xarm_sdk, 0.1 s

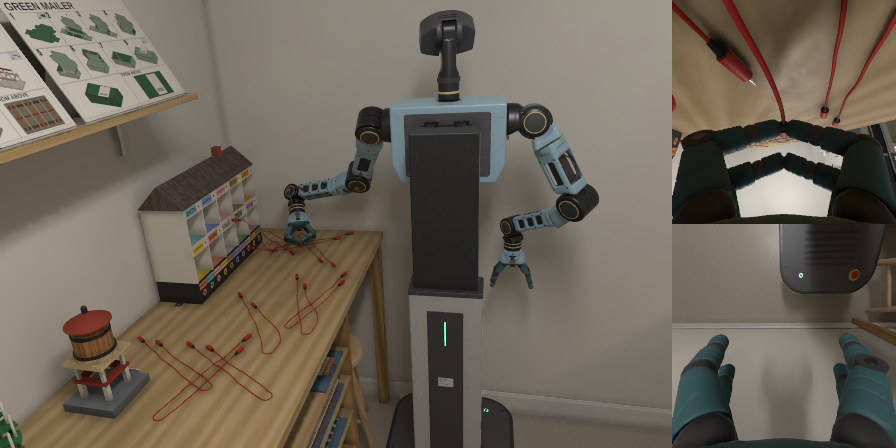R 265 -199 727, 0 0 -100, 0 100 0, 112, tips 19 -66 131, 19 66 131, -19 66 131, -19 -66 131. L 156 549 891, -67 -26 -70, 36 -93 0, 2, tips 19 9 109, 19 -10 109, -19 -6 108, -19 6 108. Base. Camera -1554 -120 1681, 89 27 -36, 26 -96 -8
right.set_servo_cartesian([264.7, -199.4, 727.4, -179.9, -0.1, -180.0])
right.set_gripper_position(850)
right.move_thumb(18.6, -65.9, 131.1)
right.move_index(18.6, 65.7, 131.2)
right.move_middle(-18.6, 65.7, 131.2)
right.move_ring(-18.6, -65.7, 131.2)
left.set_servo_cartesian([156.2, 548.6, 891.0, -180.0, 45.8, 21.3])
left.set_gripper_position(15)
left.move_thumb(18.5, 8.5, 108.8)
left.move_index(18.6, -9.7, 108.8)
left.move_middle(-18.6, -6.1, 107.8)
left.move_ring(-18.6, 6.3, 107.6)
base.move(0.0, 0.0, 0.0)

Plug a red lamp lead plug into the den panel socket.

right.set_servo_cartesian([264.8, -199.4, 727.3, -179.9, 0.0, -180.0])
left.set_servo_cartesian([158.9, 555.5, 895.9, -180.0, 45.9, 14.9])
left.set_gripper_position(2)
left.move_thumb(18.5, 2.0, 103.7)
left.move_index(18.6, 0.8, 100.8)
left.move_middle(-18.6, 1.9, 101.8)
left.move_ring(-18.6, -1.1, 102.2)
